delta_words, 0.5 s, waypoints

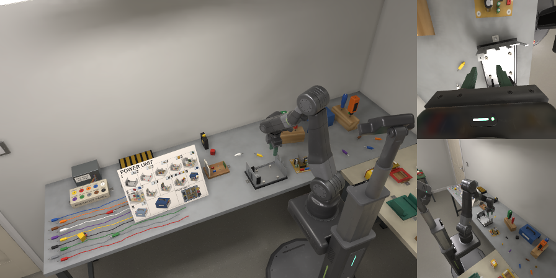R 267 1331 1333, 0 100 0, 23 0 -97, 44. Base. Camera 1470, -5 67 74, 100 8 0

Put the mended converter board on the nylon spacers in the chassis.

R right 89 down 8 away 10 tipnear 1 cw 47 B500500500
